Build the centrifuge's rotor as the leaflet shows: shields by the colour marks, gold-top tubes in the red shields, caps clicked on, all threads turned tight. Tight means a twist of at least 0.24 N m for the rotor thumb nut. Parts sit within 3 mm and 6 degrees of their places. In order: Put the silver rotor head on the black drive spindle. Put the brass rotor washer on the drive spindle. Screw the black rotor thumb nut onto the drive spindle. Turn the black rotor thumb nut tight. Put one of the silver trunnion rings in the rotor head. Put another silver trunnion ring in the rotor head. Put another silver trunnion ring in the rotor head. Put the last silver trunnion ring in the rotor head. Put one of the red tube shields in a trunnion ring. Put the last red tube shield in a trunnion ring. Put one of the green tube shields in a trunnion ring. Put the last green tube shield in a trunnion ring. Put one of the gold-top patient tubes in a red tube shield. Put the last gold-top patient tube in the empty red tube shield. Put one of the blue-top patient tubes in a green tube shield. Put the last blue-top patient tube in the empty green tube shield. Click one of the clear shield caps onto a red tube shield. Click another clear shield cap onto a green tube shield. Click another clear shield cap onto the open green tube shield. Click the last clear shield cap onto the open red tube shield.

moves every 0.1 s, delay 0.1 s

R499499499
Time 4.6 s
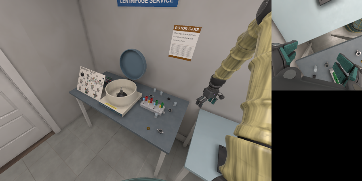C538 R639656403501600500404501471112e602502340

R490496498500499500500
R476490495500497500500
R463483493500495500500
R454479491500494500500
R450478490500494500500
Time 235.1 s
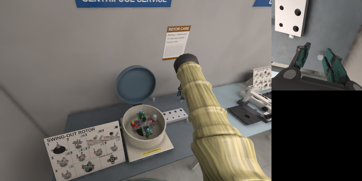C538 R618685459500600498477502597049e564560376

R521511519
R510512510
R501512503
R498507500501501500500
R498502500
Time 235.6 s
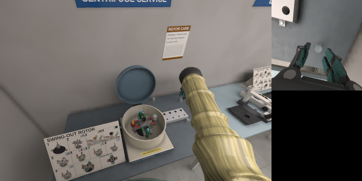C538 R628692468500600499478501597049e575578376

hold
hold
hold
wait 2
R499508501
R499517503
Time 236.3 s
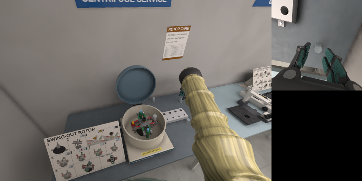C538 R628693468500600499478501598049e575579376

R499519502
R499515501
R499512500
R500510499
R500506500
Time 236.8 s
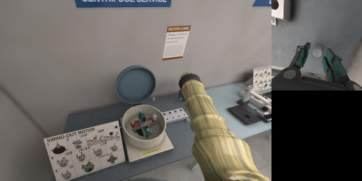C538 R627701469500600499478501598049e577589375

hold
hold
R499498499500500500466
R499498499
hold
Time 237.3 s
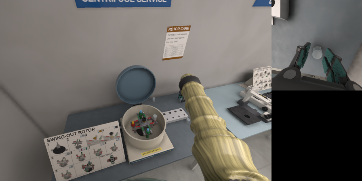C538 R628704469499600499478501598047e577591375

hold
hold
hold
R493488496
R485477491
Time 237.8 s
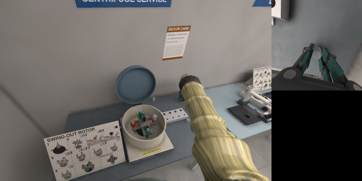C538 R627703469499600499478501598025e577591375

R471473483500499499500
R461476475500498499500e464442503
R456476472499495499500
R457477471499493500500
R458479471499493500500
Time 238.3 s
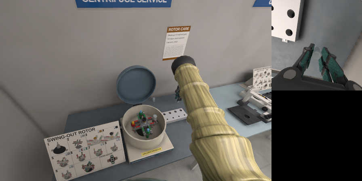C538 R611691458500600500473500596025e562563377

R460479470498493500500
R460476469498492500500
R461473469499492500500
R464471468499492500500
R467470468499493501500
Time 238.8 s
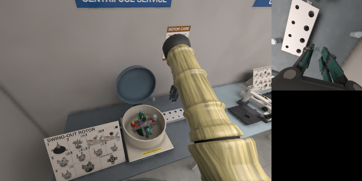C538 R590679442501600500461500592025e545538372

R468470468499493501500
R468469469499493500500
R466470469499492500500
R463472470499492500500e480464476
R460476471499492500500
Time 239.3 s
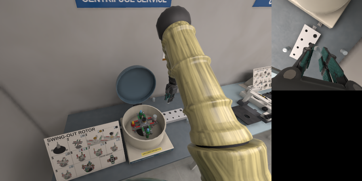C538 R575664427500600500450500586025e533515360

R458480473499493500500
R455485474499493500500
R453487476499493500500
R452489477499493500500
R452492477499493501500
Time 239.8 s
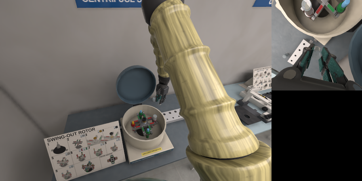C538 R552654413501600500438500579025e519501347

R452494478500492501500
R452495478500493500500
R451496479499494500500
R453498480499495500500
R460499484e483495485
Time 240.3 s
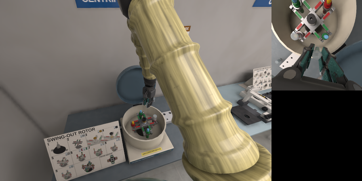C538 R525651401501600500429501570025e503495335

R470501487500499501500e498494492
R484504493e505497500
R495507498
R499509500
R500508500
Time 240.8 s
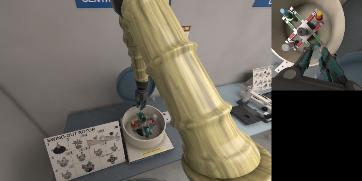C538 R512653395500600499427501568025e499494332

R500504500
R500501500
hold
hold
hold
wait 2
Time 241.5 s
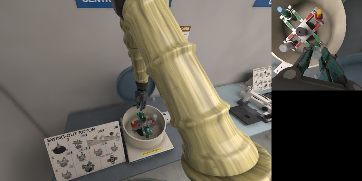C538 R512655395500600499427501568025e500495333

R502505501497500503500
R503510503493500506500
R505513504492500507500
R504511504493500507500
R502506501496500505500
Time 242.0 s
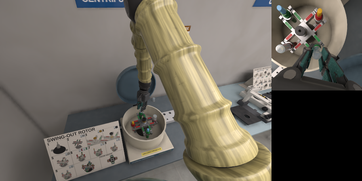C538 R513660396492599490427501568025e507498340

R500501500
hold
hold
hold
hold
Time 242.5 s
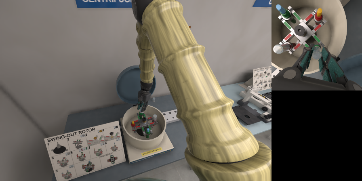C538 R514660397489599488427500568025e513500344

hold
hold
R499501500
R499503500
R499504499
hold
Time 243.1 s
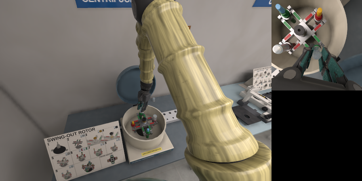C538 R514661397489599488427500568025e512500344

R499501499
R498500498
R498500498
R498500498
R498500499500500499500
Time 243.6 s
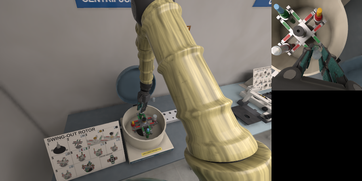C538 R513662396489599488427500568025e512500344

R499501499502500498500
R499502499504500496500
R498502498506500494500
R498502498507500493500
R499503498506500494500
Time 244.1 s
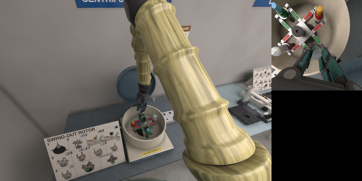C538 R512663396495600493427501568025e506500341

R499502499504500497500
hold
hold
hold
hold
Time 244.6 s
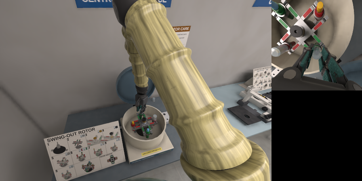C538 R512664395500600500427500568025e500501339

hold
hold
R500501500
hold
hold
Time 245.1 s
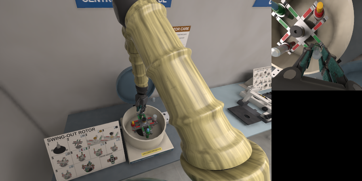C538 R512664395500600500427500568025e500501339

hold
R500503500
R500506500
R499508500
R499510501
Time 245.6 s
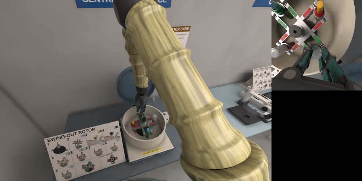C538 R512665396500600499427501568025e501502340

hold
R499509501
R499503501
R499498501
R499497501
